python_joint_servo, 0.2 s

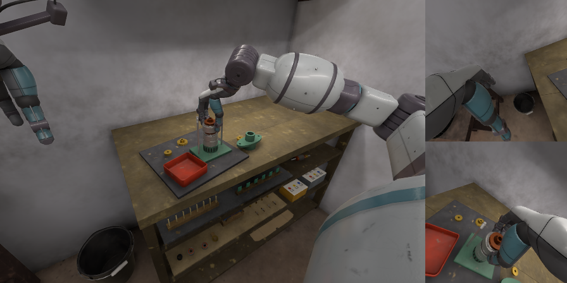R joints -6 83 56 120 67 -75 41, 621 -559 140, 2 -1 -100, 96 -27 2, 50, tips 21 21 153, 34 93 155, 8 90 154. L joints 141 20 -80 103 70 -96 81, 722 -110 282, 0 0 -100, -100 0 0, 119, tips 22 14 152, 30 -130 154, 6 -130 154. Torso joints 278. Camera 234 -72 449, 52 -67 -53, -79 -61 0
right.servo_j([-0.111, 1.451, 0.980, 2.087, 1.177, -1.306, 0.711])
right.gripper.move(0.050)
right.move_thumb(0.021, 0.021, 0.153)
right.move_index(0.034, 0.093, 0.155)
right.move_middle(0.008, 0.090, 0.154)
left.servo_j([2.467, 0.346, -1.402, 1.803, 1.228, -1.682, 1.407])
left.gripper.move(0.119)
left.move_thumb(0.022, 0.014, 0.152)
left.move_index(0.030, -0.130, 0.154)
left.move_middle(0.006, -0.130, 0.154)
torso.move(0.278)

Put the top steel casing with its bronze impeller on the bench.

right.servo_j([-0.082, 1.470, 1.004, 2.076, 1.210, -1.346, 0.701])
right.gripper.move(0.035)
right.move_thumb(0.024, 0.059, 0.144)
right.move_index(0.032, 0.074, 0.150)
right.move_middle(0.008, 0.072, 0.148)
